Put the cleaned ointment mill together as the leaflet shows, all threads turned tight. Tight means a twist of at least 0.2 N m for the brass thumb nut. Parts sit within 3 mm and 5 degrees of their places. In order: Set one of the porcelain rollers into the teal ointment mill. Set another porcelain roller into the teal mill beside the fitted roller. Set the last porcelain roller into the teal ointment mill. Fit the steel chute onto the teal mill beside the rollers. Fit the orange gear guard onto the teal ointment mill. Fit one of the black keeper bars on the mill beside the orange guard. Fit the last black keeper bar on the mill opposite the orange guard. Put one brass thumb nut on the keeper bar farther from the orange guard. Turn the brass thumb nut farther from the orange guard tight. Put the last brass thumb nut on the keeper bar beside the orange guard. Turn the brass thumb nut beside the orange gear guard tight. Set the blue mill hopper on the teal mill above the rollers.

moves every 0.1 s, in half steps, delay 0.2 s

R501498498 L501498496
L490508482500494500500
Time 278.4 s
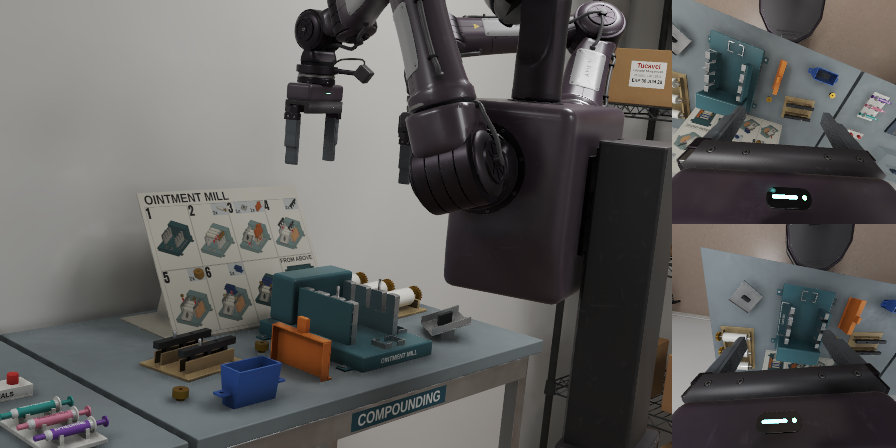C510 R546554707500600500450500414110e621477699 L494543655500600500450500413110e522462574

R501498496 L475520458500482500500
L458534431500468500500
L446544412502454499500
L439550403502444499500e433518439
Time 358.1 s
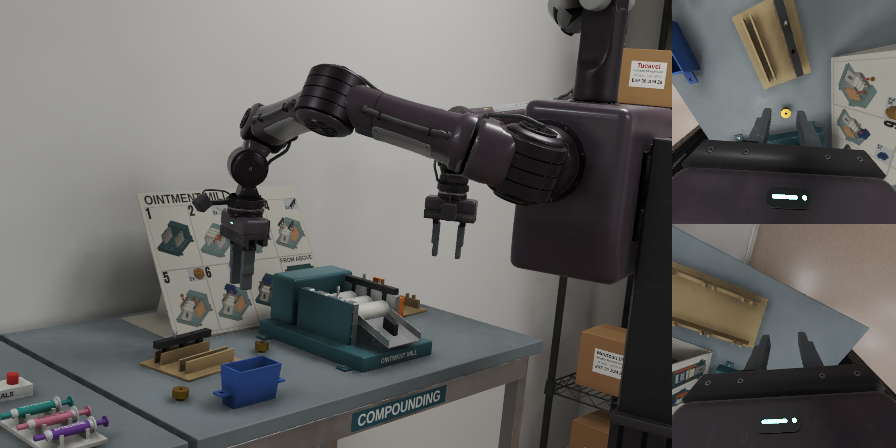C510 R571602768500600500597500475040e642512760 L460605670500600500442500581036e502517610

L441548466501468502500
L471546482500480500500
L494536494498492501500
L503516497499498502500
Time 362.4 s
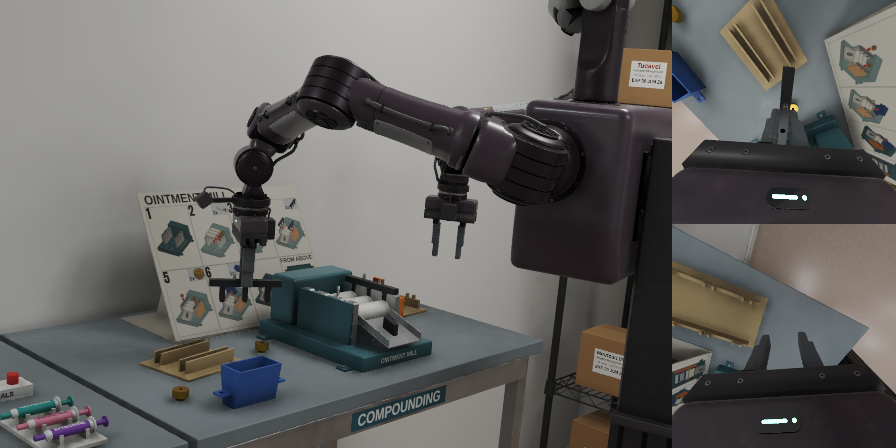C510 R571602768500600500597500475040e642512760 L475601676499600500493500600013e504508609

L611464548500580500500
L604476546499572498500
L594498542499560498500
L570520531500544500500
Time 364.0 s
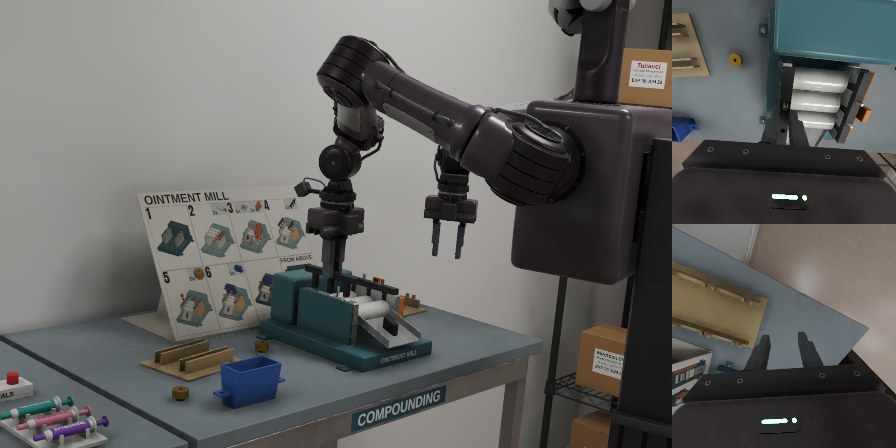C510 R571602768500600500597500475040e642512760 L507600692500600500570500572013e510503621

hold
Le505496509
L501500496
L501504496501502502500
L501510496
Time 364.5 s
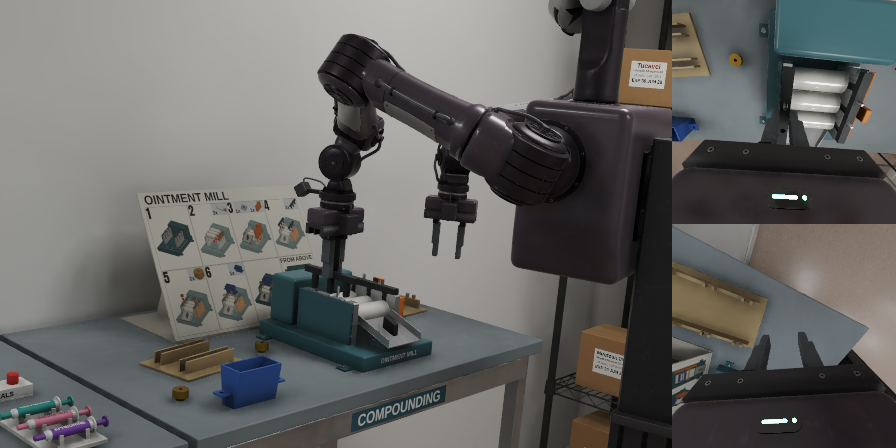C510 R571602768500600500597500475040e642512760 L508600692500600500570500572013e510502622

L501510498500500500500
L501510498
L501510496
L501508496
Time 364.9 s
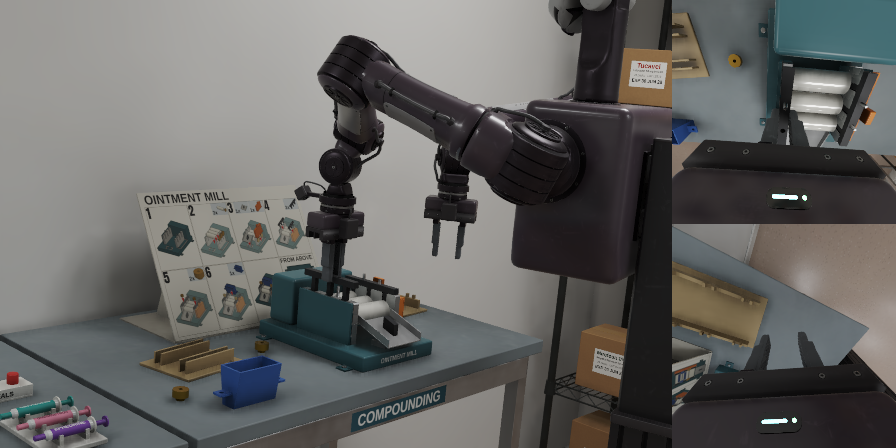C510 R571602768500600500597500475040e642512760 L508603692500600500570500571013e510503622

L501508498
L501510498
L501510498
L501508498
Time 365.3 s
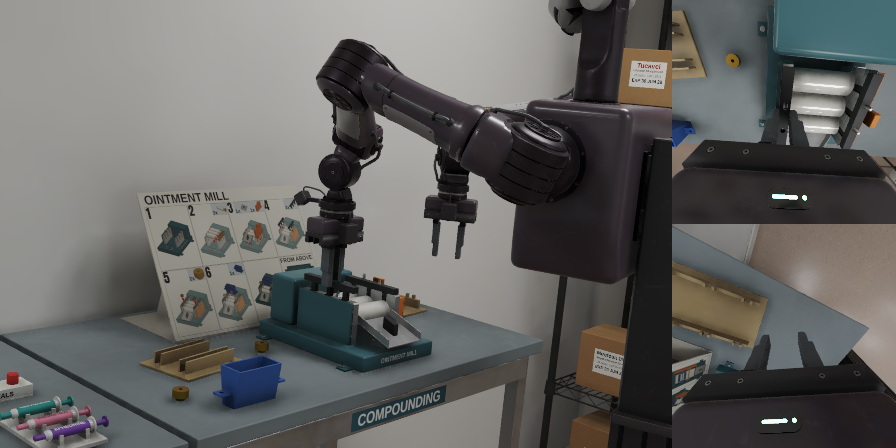C510 R571602768500600500597500475040e642512760 L508605692500600500570500571013e510505623

L501508496
L501510496
L501510498
L499508498
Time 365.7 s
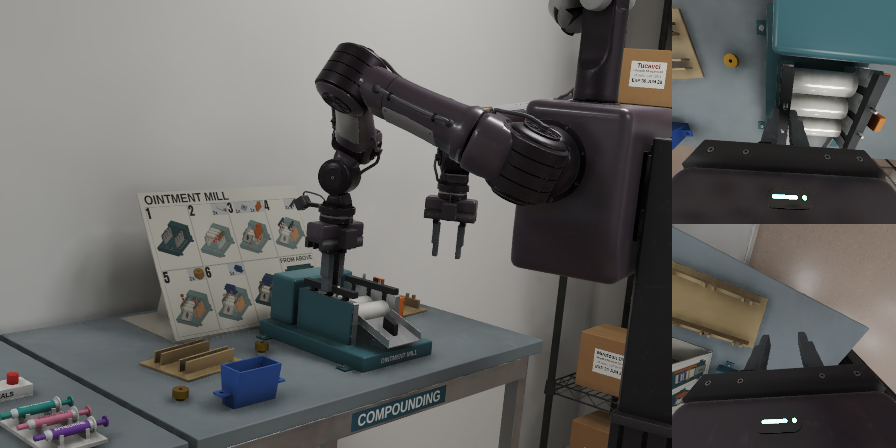C510 R571602768500600500597500475040e642512760 L508608692500600500570500571013e509506623

hold
L501500496
hold
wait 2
L501500496500500500531
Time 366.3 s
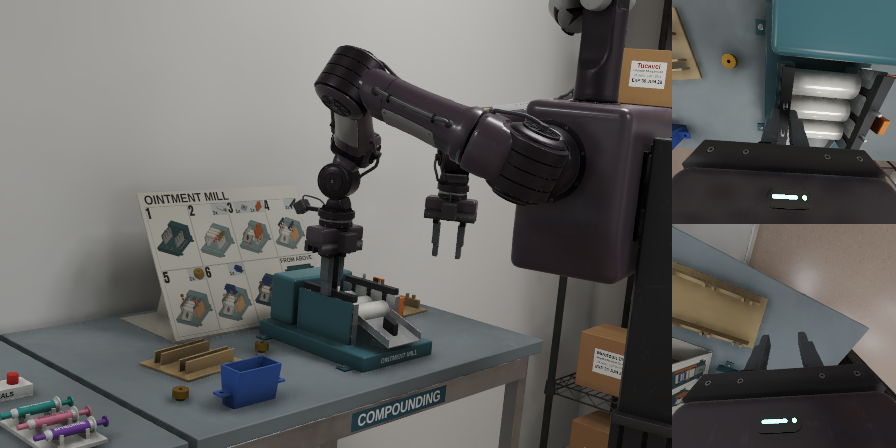C510 R571602768500600500597500475040e642512760 L508609692500600500570500571013e509507623

hold
hold
hold
hold
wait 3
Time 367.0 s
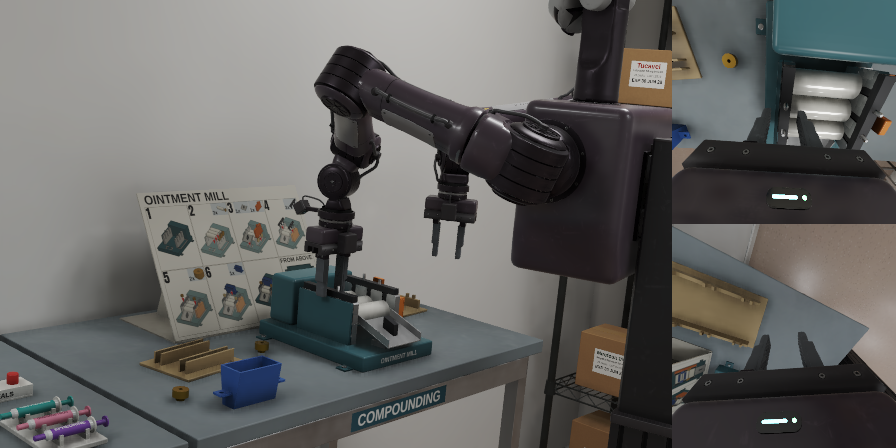C510 R571602768500600500597500475040e642512760 L507609692500600500570500571044e509507623

L501494498
L501472498
L498448492500496500500
L482440470500470500500
L462446443500442500500
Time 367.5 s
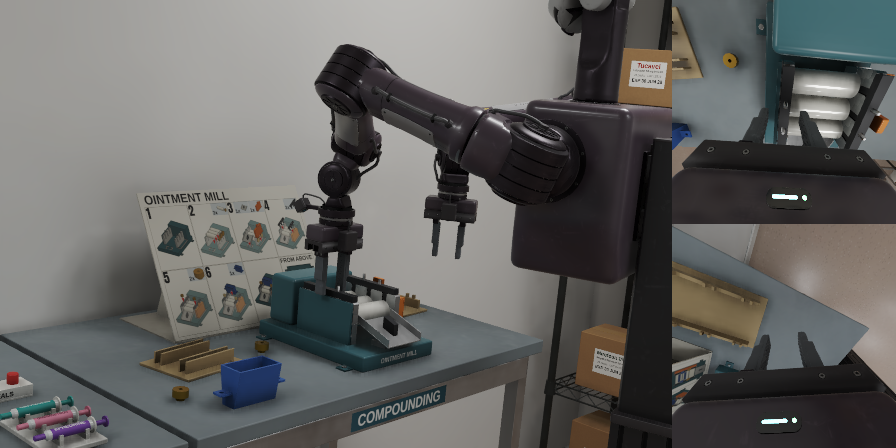C510 R571602768500600500597500475040e642512760 L507605692500600500570500572044e510504622

L444470419500420500500e477498425
L434496405500404500500e475512418
L433512403500398500500e476524420
L437516408500398500500e482528426
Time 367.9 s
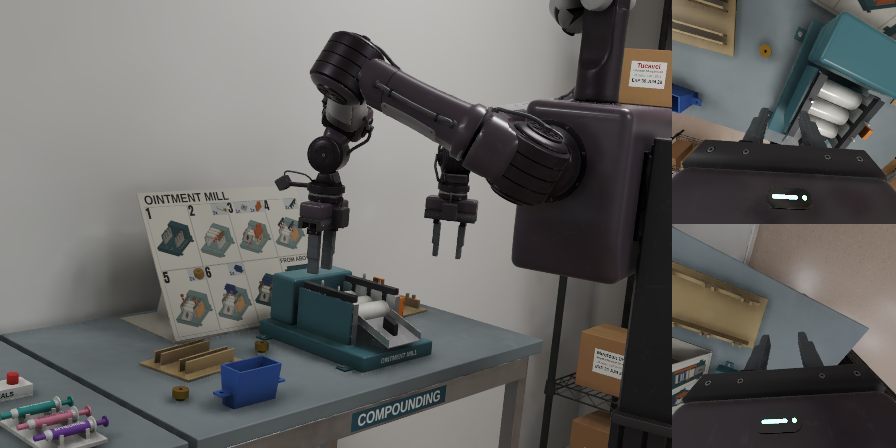C510 R571602768500600500597500475040e642512760 L498596678500600500528500596044e505503605

L440516412500398500500e488528433
L443514417500398500500
L443514417500396500500
L441516417500396500500
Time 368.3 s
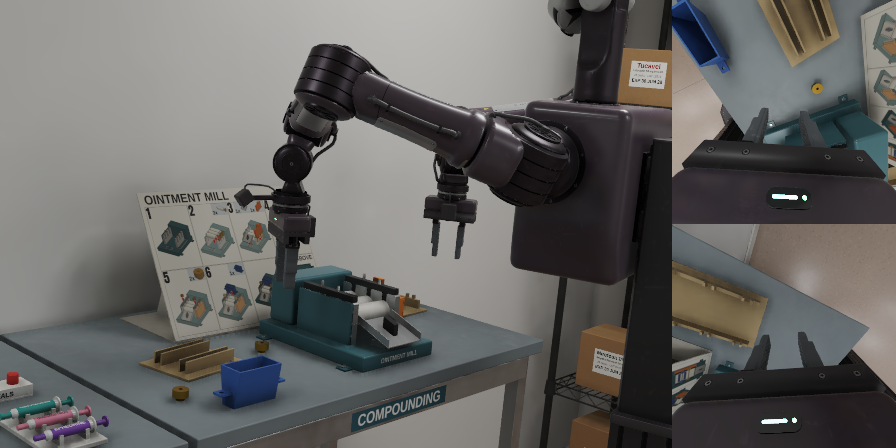C510 R571602768500600500597500475040e642512760 L483600658500600500451500587044e502509587

L441516417500398500500
L443514417500398500500e503520461
L441514416500398500500e505516463
L440518414500398500500e505522467
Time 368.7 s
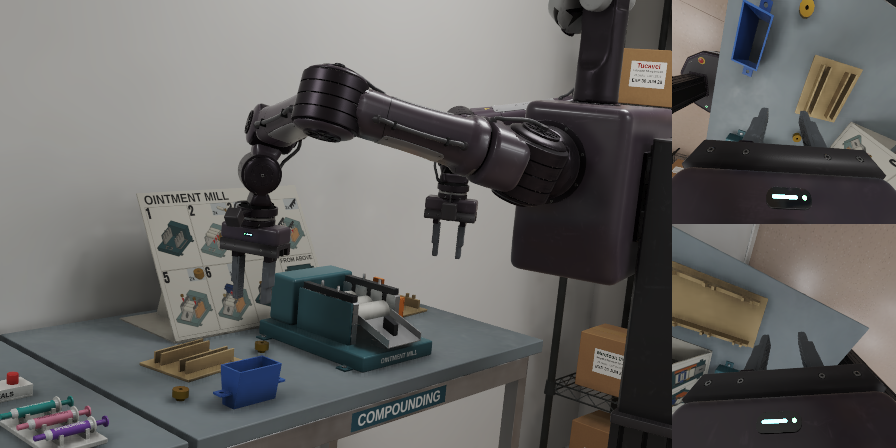C510 R571602768500600500597500475040e642512760 L470603640500600501403500525044e503515574

L440530412500398500500e503530474
L440542414500400500500e501530483
L452560431500412500500
L467572452498428501500
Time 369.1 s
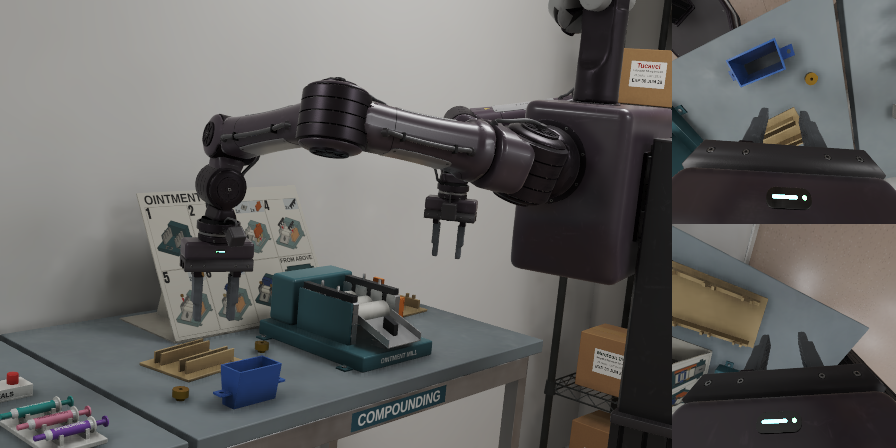C510 R571602768500600500597500475040e642512760 L457609621500600501414500449044e504521567

L484566474498450501500
L498548494501474502500
L502524501501490502500
hold
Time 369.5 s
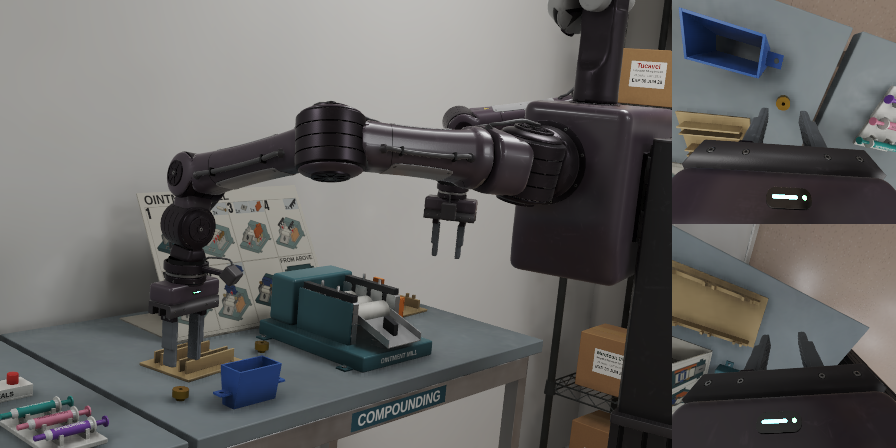C510 R571602768500600500597500475040e642512760 L450624612501600500448500415044e503528567

hold
hold
hold
hold
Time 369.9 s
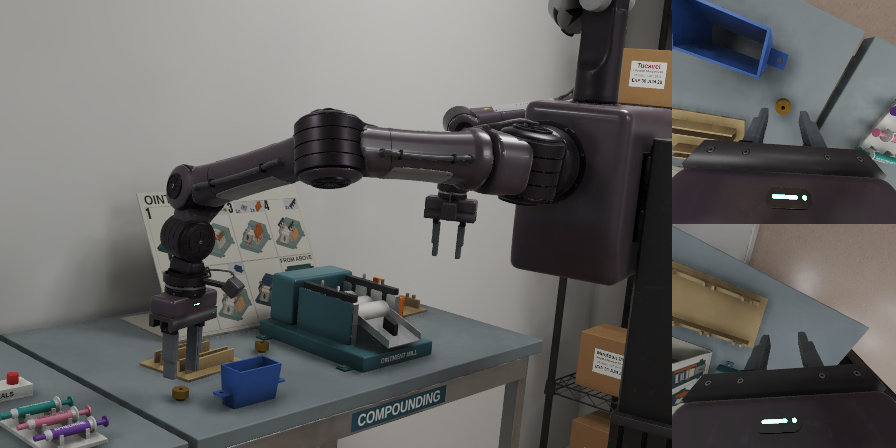C510 R571602768500600500597500475040e642512760 L450626612500600500450500413044e503528568

hold
L504498501
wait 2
L502498499
hold
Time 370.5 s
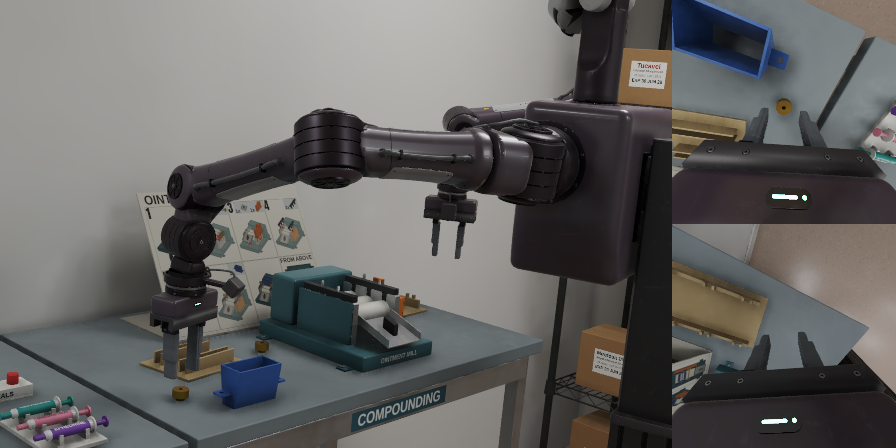C510 R571602768500600500597500475040e642512760 L450626612500600500450500413044e503528568

L502508499
L502526499
L504538499
L502536499
L501526498
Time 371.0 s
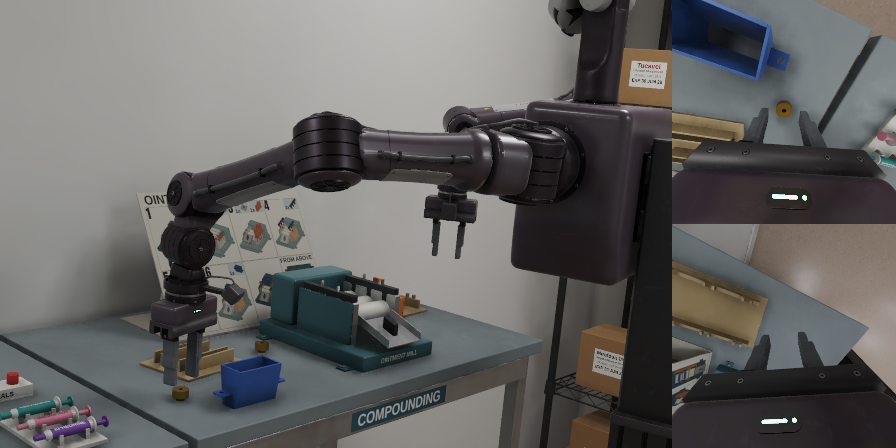C510 R571602768500600500597500475040e642512760 L450631613500600500450500414044e502530569

hold
hold
hold
hold
